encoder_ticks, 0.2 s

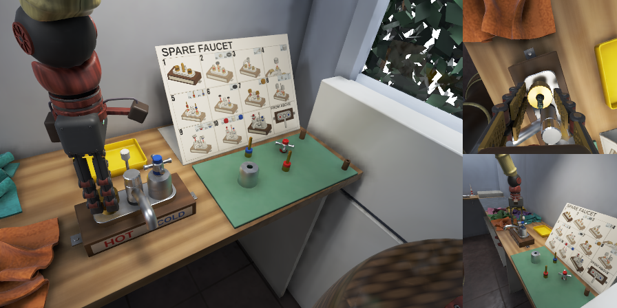R joints -43 26 35 89 -1 29 -51, 440 385 963, 1 0 -100, 100 8 1, 46. Torso joints 380. Camera 57 256 1350, 76 -20 -62, -19 -98 9
1556,2348,2444,3064,2042,2377,1471,46,380

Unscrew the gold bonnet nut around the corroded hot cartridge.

1555,2349,2444,3061,2040,2382,1798,33,380
